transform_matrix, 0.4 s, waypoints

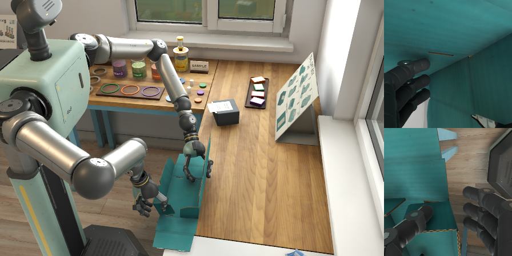R 415 -123 852, 22 8 -97, -98 1 -22, 39, tips 0 -29 145, 23 28 146, 0 28 146, -23 28 147. L 548 84 837, 33 -74 -59, 93 37 7, 46, tips 0 33 145, 23 -31 146, 0 -31 146, -23 -31 146. Base. Camera 742 -1016 1913, -16 79 -60, 98 17 -3
right matrix: 0.006 -0.975 0.221 0.415 -0.996 0.012 0.083 -0.123 -0.084 -0.220 -0.972 0.852; gripper: 0.039; thumb: 0.000 -0.029 0.145; index: 0.023 0.028 0.146; middle: 0.000 0.028 0.146; ring: -0.023 0.028 0.147
left matrix: -0.166 0.929 0.332 0.548 0.569 0.365 -0.737 0.084 -0.805 0.066 -0.589 0.837; gripper: 0.046; thumb: 0.000 0.033 0.145; index: 0.023 -0.031 0.146; middle: 0.000 -0.031 0.146; ring: -0.023 -0.031 0.146
base: 0.000 0.000 0.000

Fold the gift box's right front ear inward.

right matrix: 0.007 -0.976 0.220 0.417 -0.996 0.012 0.083 -0.093 -0.084 -0.219 -0.972 0.850; gripper: 0.020; thumb: 0.000 -0.016 0.142; index: 0.023 0.021 0.145; middle: 0.000 0.021 0.145; ring: -0.023 0.021 0.146
left matrix: -0.164 0.926 0.341 0.545 0.577 0.371 -0.728 0.084 -0.800 0.078 -0.595 0.820; gripper: 0.044; thumb: 0.000 0.031 0.145; index: 0.023 -0.038 0.149; ring: -0.023 -0.031 0.147
